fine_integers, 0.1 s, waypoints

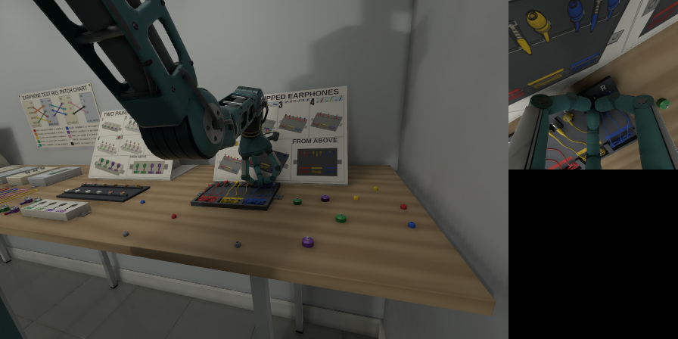R 348 429 16, 13 -8 -99, -4 -100 7, 8, tips 0 -13 137, 10 6 137, -10 6 136. Base. Camera 195 -172 255, 20 93 -30, 97 -24 -10
34815,42916,1567,30579,-527,1966,787,0,-1293,13663,1045,603,13654,-1014,585,13631,0,0,0

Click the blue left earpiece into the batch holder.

33746,42925,3730,31009,-536,1002,1535,0,-1469,13643,1215,728,13656,-1556,910,13859,7,0,-8
